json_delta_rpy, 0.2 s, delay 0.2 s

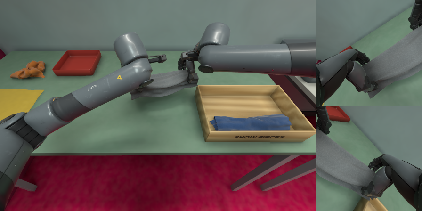R 648 -118 146, -1 1 -100, 96 27 -1, 59, tips 16 10 123, 27 86 125, 6 85 125, -15 79 121. L 594 83 146, -1 -2 -100, -96 -28 1, 59, tips 17 -8 124, 27 -83 124, 6 -83 125, -15 -76 121. Base. Head 0 49. Camera 129 0 534, 66 0 -75, 0 -100 0

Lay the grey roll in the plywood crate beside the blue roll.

{"right": {"grip": 0.46}, "left": {"position": {"x": 0.4, "y": 0.1, "z": 0.5}, "grip": 0.46}, "base": {"forward": 0.0, "left": 0.0, "turn_left": -0.8}}
